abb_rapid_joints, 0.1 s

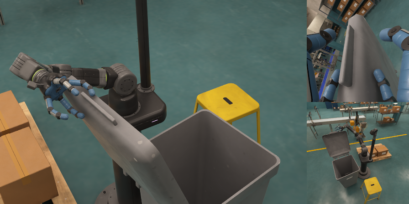R joints 88 67 124 53 145 -68 -29, 521 -354 1354, 91 38 -17, -22 9 -97, 97, tips 0 -57 146, 57 0 147, 0 56 147, -56 0 147. Camera 1562 -626 2183, -70 36 -62, 48 88 -4
MoveAbsJ [87.7,66.7,123.9,53.3,145.0,-67.8,-29.0], vmax, fine, tool0;
g_MoveTo 97.2;
Set_thumb [0.0,-56.9,146.4];
Set_index [56.6,0.0,146.6];
Set_middle [0.5,56.3,146.5];
Set_ring [-56.3,0.5,146.5];

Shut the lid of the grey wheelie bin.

MoveAbsJ [87.9,67.1,123.8,54.0,144.9,-67.4,-28.9], vmax, fine, tool0;
g_MoveTo 97.6;
Set_thumb [0.0,-57.3,146.4];
Set_index [57.3,0.0,146.5];
Set_middle [0.5,56.6,146.5];
Set_ring [-56.7,0.5,146.5];
